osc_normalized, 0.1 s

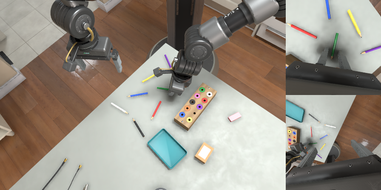R 588 -235 244, 0 0 -100, 0 -100 0, 110. L 531 -20 14, -2 -26 -97, -100 9 0, 32. Camera 919 18 793, -40 -17 -90, -14 98 -13

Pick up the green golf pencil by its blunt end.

[0.000, 0.000, 0.000, 0.000, 0.000, 0.000, -1.00, 0.000, 0.000, 0.000, 0.000, 0.000, 0.000, 1.00]
